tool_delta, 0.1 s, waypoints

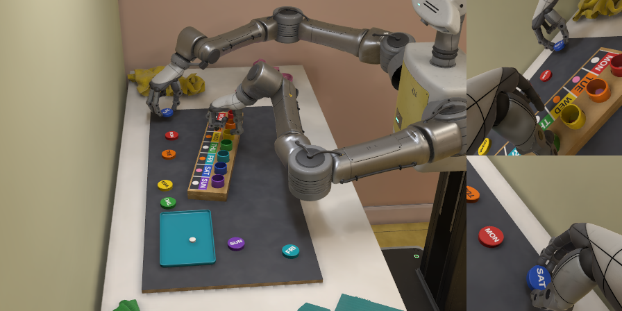R -211 965 1773, 0 100 0, -87 0 -49, 36, tips 14 24 134, 26 76 135, 7 76 135, -11 45 65. L -23 934 1583, -5 100 2, 93 6 -36, 20, tips 16 -25 122, 17 -76 124, 7 -47 80, -11 -43 71. Base. Camera 1015, 0 54 84, 100 0 0

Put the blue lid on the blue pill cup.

R530500501500500500486t500504500i500499500m500498499r500500500 L468506501499500500501t500500500i500501500m500500500r500500499 B500500500
